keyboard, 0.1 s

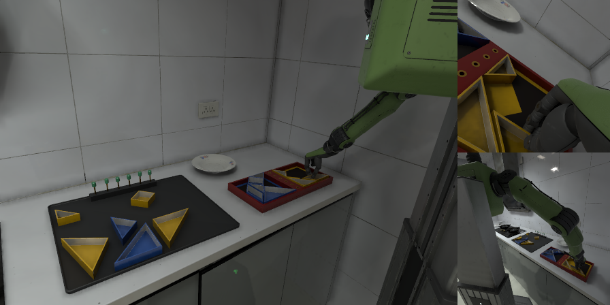R 386 510 1103, 2 100 -2, -60 2 80, 0, tips 14 38 124, 23 52 125, 6 52 125, -11 43 56. Base. Camera 550, 2 36 93, 100 -6 0

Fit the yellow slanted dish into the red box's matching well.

> d1 s1
